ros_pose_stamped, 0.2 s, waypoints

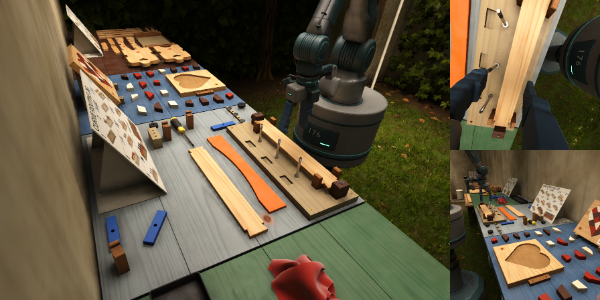R 374 6 139, -8 4 -100, -93 37 8, 66. Base. Camera 1156 344 597, -62 -53 -58, -66 75 3
pose: {position: {x: 0.3745, y: 0.0061, z: 0.1394}, orientation: {x: 0.560, y: -0.827, z: -0.037, w: 0.021}}
gripper: {position: 0.0663}
base: {forward: 0.0000, left: 0.0000, turn_left: 0.000}

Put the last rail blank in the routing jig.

pose: {position: {x: 0.4254, y: -0.0083, z: 0.1513}, orientation: {x: 0.564, y: -0.825, z: -0.040, w: 0.027}}
base: {forward: 0.0001, left: 0.0000, turn_left: 0.000}
